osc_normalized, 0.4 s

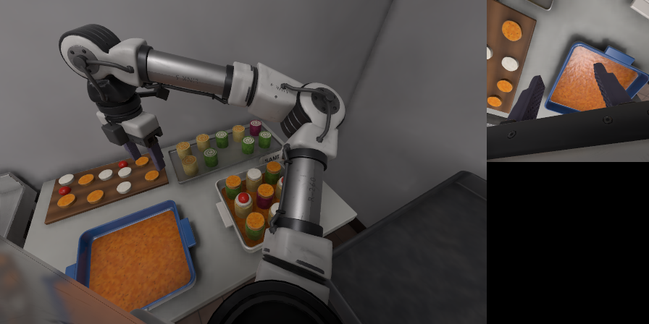R 458 358 197, -1 0 -100, -7 -100 0, 66. Base. Head 22 45. Camera 245 30 509, 66 26 -71, 37 -93 0

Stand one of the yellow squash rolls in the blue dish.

[0.503, 0.043, -0.239, -0.001, -0.001, -0.085, -0.20, 0.000, 0.000, 0.000, 0.000, 0.000]
